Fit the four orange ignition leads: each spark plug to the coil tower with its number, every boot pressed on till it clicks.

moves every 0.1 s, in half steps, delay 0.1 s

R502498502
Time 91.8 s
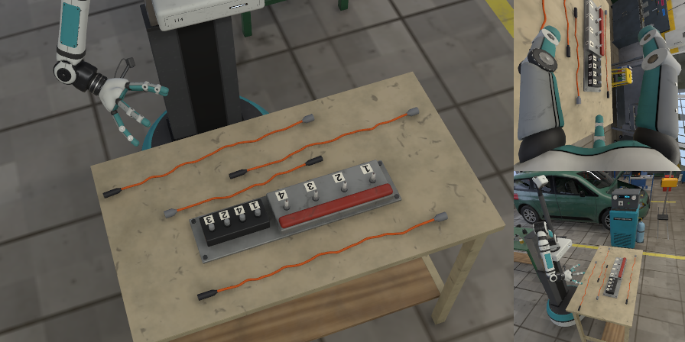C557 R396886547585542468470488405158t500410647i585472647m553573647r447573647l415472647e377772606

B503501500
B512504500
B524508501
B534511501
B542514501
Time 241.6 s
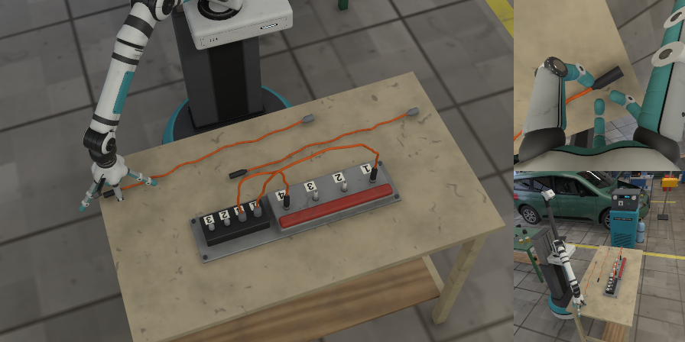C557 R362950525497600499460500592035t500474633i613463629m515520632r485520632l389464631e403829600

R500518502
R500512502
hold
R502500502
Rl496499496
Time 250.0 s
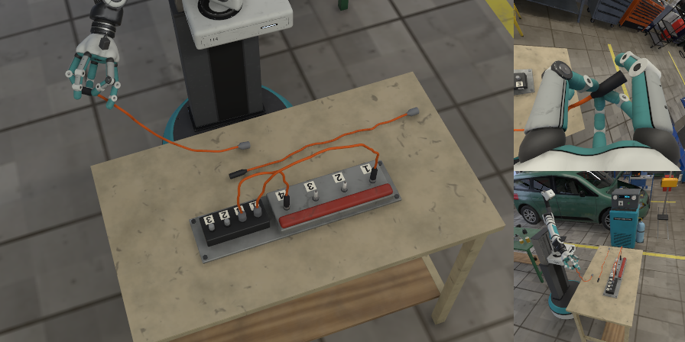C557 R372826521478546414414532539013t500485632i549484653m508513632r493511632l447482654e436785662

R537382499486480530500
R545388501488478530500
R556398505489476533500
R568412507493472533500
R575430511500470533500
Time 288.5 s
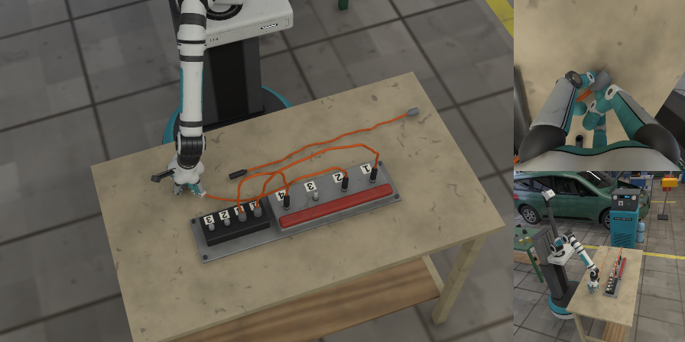C557 R412948528478597508539502592013t500479651i480506593m508510643r496509642l474492608e433818598

R500464502482506500500
R500456502477508502500
R502448502471510500500
R502446500466512497500
R502446498464512495500
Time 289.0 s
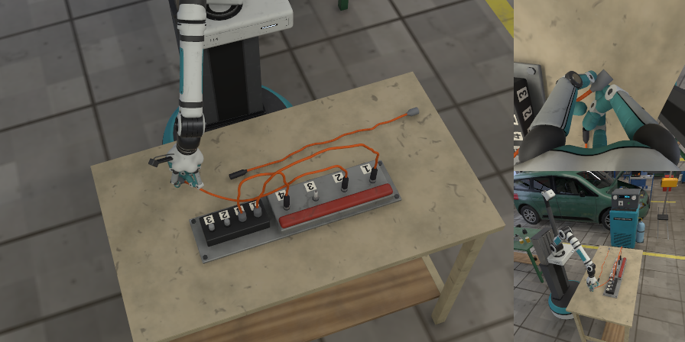C557 R412937528478597487547522586013t500480651i480506593m508510643r496509642l474492608e433806610

R505452497465512493500
R507460493465512491500
R510466492465512489500
R511470488466512487500
R513474486467512483500
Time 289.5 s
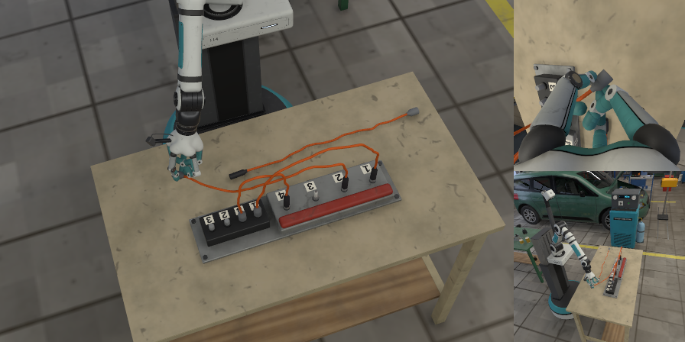C557 R415927524483590459558543569013t500480650i480506593m508511643r496509642l474492608e434798621

R513478484467510481500
R516478483469510480500
R516482481470508478500
R516484479470508476500
R519486477473506472500
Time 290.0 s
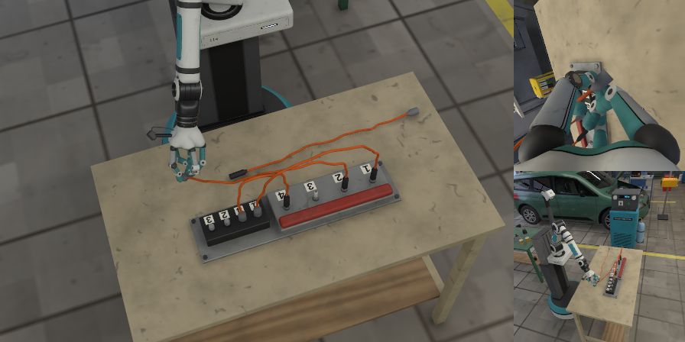C557 R419921518494577436573547550013t500480650i480506593m508511643r496510642l474492608e433796624

R523486476475504471500
R525488474475504471500
R524490472476502469500
R527492469478500467500
R529494467480498467500
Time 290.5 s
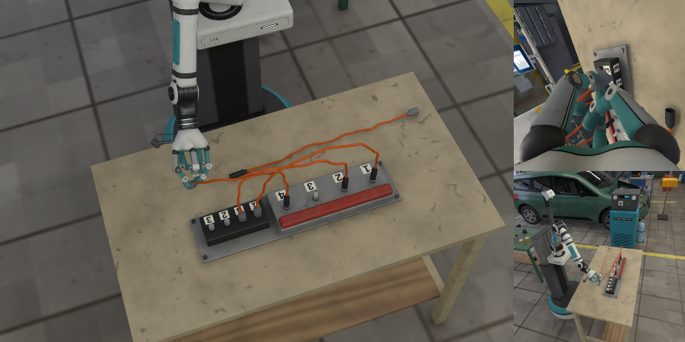C557 R426918510512561422586534539013t500480650i480506593m508511643r496510642l474492608e430799620

R533500466482498466500
R538504465482496466500
R542510461485494464500
R544514462487490465500
R544516464488490469500
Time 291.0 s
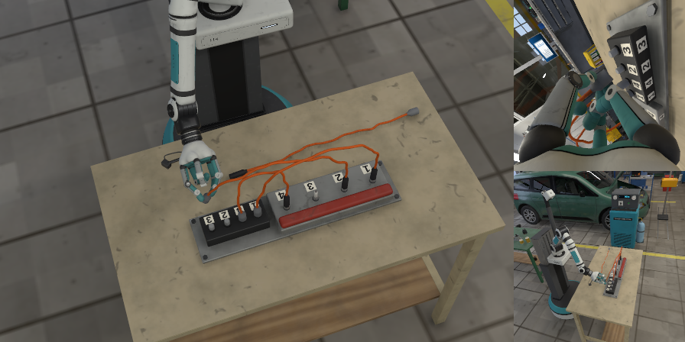C557 R436920501530544415591513539013t500480650i480506593m508511644r496510642l474492608e429806611

R541516467489490473500
R536516474493492476500
R529514479494492480500
R522510484494494487500
R514506489496496491500
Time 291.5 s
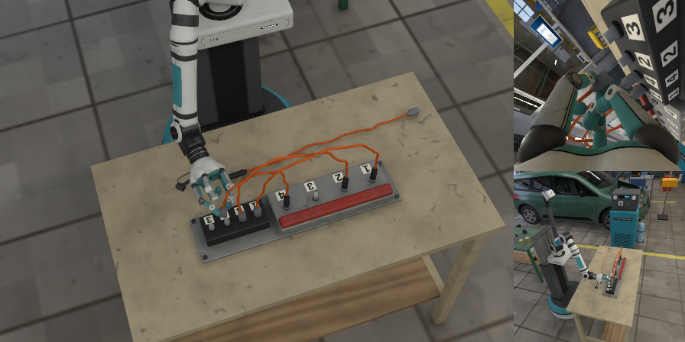C557 R447924492545529416589496546013t500480650i480506593m508511644r496510642l474492608e428819598

R509502496
hold
R499498504500500498500
hold
hold
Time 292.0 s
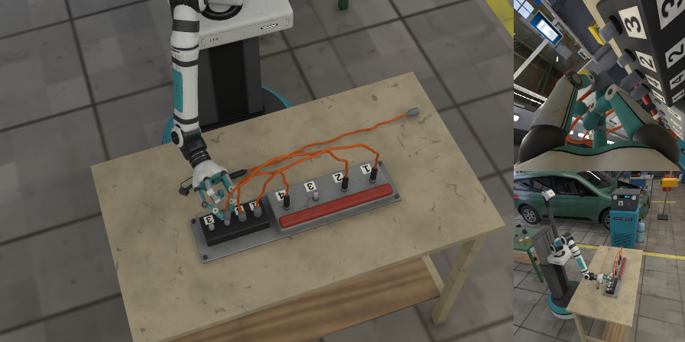C557 R448924492547527416588494547013t500480650i480506593m508511644r496510642l474492608e428820597

hold
R498508502500500498500
R498516502503502495500
R495522503504502493500
R495518503503502495500
R496514501
